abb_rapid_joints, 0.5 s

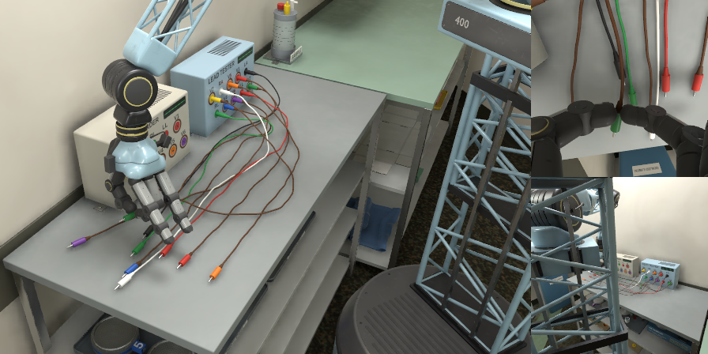R joints 36 76 30 75 -38 36 -110, 829 -209 65, 9 11 -99, -41 91 6, 3, tips 0 -15 158, 30 115 166, 0 11 160, -30 124 157. Torso joints 756. Base. Camera 1052 678 790, -42 -70 -57, -87 49 4
MoveAbsJ [35.8,75.8,30.3,74.7,-38.1,36.0,-109.8], vmax, fine, tool0;
g_MoveTo 2.9;
Set_thumb [0.0,-15.2,157.7];
Set_index [30.3,114.5,165.5];
Set_middle [0.0,11.0,159.6];
Set_ring [-30.3,124.2,157.5];
Set_torso [755.6];
Set_base [0.0,0.0,0.0];

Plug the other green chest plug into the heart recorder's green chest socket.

MoveAbsJ [35.4,66.5,20.5,89.0,-30.1,23.8,-81.5], vmax, fine, tool0;
g_MoveTo 0.0;
Set_thumb [0.0,-5.0,151.6];
Set_index [30.3,119.9,160.5];
Set_middle [0.0,-5.5,149.5];
Set_ring [-30.3,125.7,156.2];
